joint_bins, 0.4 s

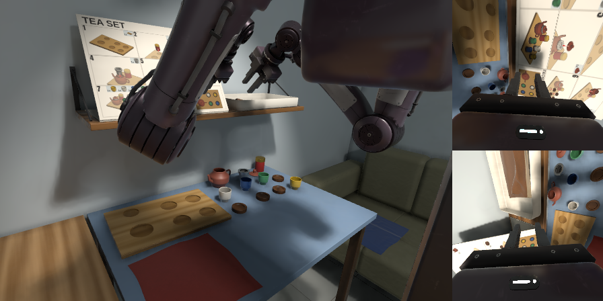R joints 7 3 -2 128 -37 -88 -50, 539 -174 456, 72 0 -69, -69 -1 -72, 30. L joints 29 14 -43 117 -16 -95 -29, 538 20 456, 72 0 -70, 70 0 72, 30. Torso joints 930. Base. Camera -108 430 502, 74 -60 -31, -61 -79 5

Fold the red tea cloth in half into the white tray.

119 138 119 130 130 130 139 84 116 134 130 134 128 131 128 85 128 128 128 128
